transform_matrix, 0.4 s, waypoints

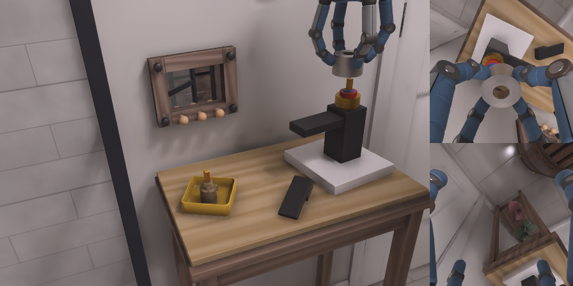R 495 -90 167, 0 0 -100, 0 100 0, 195, tips 0 -110 179, 109 0 179, 0 109 179, -109 0 179. L 634 239 281, 1 0 -100, -92 40 -1, 53, tips 0 36 178, 36 1 178, 0 -36 178, -36 0 178. Base. Camera 112 815 485, 79 -39 -46, -48 -88 -7
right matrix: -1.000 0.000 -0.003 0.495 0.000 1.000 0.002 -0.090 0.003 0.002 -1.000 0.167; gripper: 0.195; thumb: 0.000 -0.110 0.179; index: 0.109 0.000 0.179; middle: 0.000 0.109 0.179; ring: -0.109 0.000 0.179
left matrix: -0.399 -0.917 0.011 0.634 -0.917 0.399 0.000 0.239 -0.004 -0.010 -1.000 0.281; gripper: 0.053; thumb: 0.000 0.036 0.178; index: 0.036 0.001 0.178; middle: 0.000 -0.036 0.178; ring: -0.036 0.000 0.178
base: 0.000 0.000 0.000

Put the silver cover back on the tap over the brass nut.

right matrix: -1.000 0.000 -0.002 0.496 0.000 1.000 0.002 -0.089 0.002 0.002 -1.000 0.167
left matrix: -0.359 -0.933 0.007 0.640 -0.933 0.359 -0.007 0.220 0.004 -0.009 -1.000 0.243; gripper: 0.038; thumb: 0.000 0.014 0.166; index: 0.002 -0.001 0.160; middle: -0.002 -0.003 0.161; ring: -0.001 -0.001 0.161
